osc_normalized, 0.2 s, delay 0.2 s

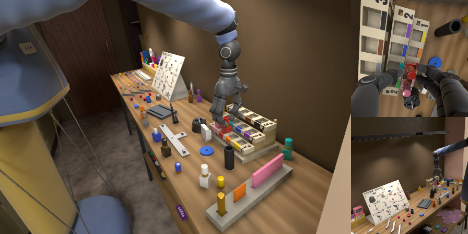R 882 -237 930, -5 -1 -100, -91 -42 5, 31, tips 0 -27 176, 15 27 178, -15 27 178. Base. Camera 639 -932 1323, 5 89 -45, 98 -12 -13

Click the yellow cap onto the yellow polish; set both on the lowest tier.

[-0.042, -0.086, 0.128, 0.018, 0.009, 0.042, 0.59, 0.000, 0.000, 0.000, 0.000, 0.000, 0.000, 0.000, 0.000, 0.000, 0.000, 0.000, 0.000]
